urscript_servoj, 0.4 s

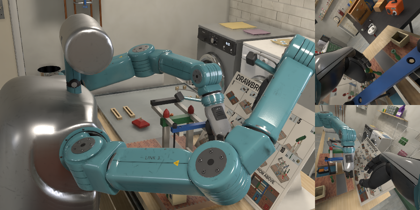R joints 123 55 -67 77 123 -96 -1, 507 -275 292, -27 27 -93, 71 71 0, 32, tips 15 23 124, 21 70 125, 4 70 125. L joints 120 -2 -91 75 110 -60 -16, 485 -153 116, 7 7 -99, 1 100 7, 23, tips 15 -28 125, 21 -66 125, 4 -66 125. Torso joints 182. Base. Camera -45 -976 673, 36 85 -39, 92 -38 1
servoj([2.1439, 0.9686, -1.1758, 1.3393, 2.1391, -1.6820, -0.0161]) # right
rq_move(170) # right
set_thumb([0.015, 0.023, 0.124]) # right
set_index([0.021, 0.070, 0.125]) # right
set_middle([0.004, 0.070, 0.125]) # right
servoj([2.0903, -0.0348, -1.5837, 1.3069, 1.9175, -1.0486, -0.2806]) # left
rq_move(193) # left
set_thumb([0.015, -0.028, 0.125]) # left
set_index([0.021, -0.066, 0.125]) # left
set_middle([0.004, -0.066, 0.125]) # left
set_torso([0.182])
set_base([0.000, 0.000, 0.0000])

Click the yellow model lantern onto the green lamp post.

set_thumb([0.015, 0.024, 0.124]) # right
servoj([2.0691, -0.0161, -1.5203, 1.2602, 1.9750, -1.0810, -0.3276]) # left
rq_move(192) # left
set_thumb([0.015, -0.027, 0.125]) # left
